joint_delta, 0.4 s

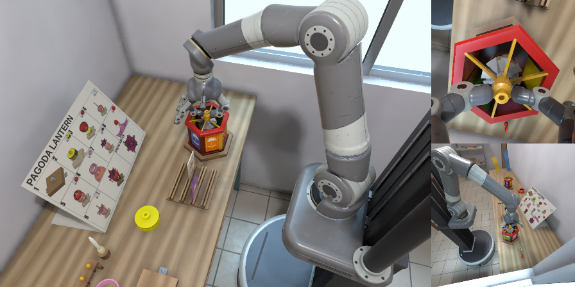R joints 26 17 8 108 -20 65 -53, 524 -161 155, 0 0 -100, 95 31 0, 20, tips 0 -24 157, 30 101 174, 0 20 159, -30 101 174. Torso joints 679. Base. Camera 190 511 970, 25 -55 -79, -92 -38 -2

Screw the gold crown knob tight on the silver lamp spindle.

R436501422499529499950485t500506497i500497501m500489495r500494503
